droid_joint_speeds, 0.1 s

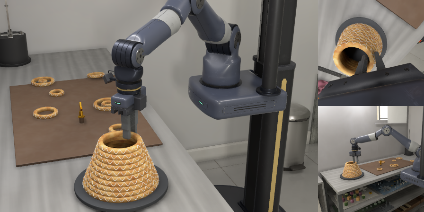R joints -42 62 38 0 79 87, 530 429 145, 1 0 -100, -71 -71 -1, 25. Torso joints 526. Base. Camera 808 1578 725, -28 -88 -39, -95 30 0

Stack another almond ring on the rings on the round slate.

[0.11, -0.35, 0.42, 0.00, -0.06, -0.11, 0.78, 0.000, 0.000, 0.000, 0.00]
